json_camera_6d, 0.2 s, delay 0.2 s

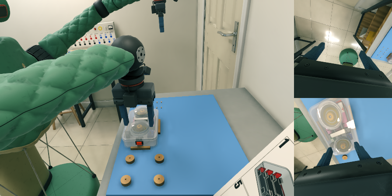R -26 71 547, 11 87 48, 97 1 -24, 69. L 79 -376 968, 11 87 48, -4 48 -87, 110. Base. Camera 402, -11 -87 -48
{"right": {"position": [-0.026, 0.071, 0.547], "rotation": [0.218, -0.490, 0.844, 0.970, 0.010, -0.244], "gripper": 0.069}, "left": {"position": [0.079, -0.376, 0.968], "rotation": [0.993, -0.079, -0.086, -0.037, 0.484, -0.874], "gripper": 0.110}, "base": [0.000, 0.000, 0.000]}

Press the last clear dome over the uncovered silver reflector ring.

{"right": {"position": [-0.069, 0.003, 0.514], "rotation": [0.217, -0.489, 0.845, 0.970, 0.011, -0.243], "gripper": 0.080}, "left": {"position": [0.079, -0.376, 0.968], "rotation": [0.993, -0.079, -0.086, -0.037, 0.484, -0.874], "gripper": 0.110}, "base": [0.000, 0.000, -0.001]}
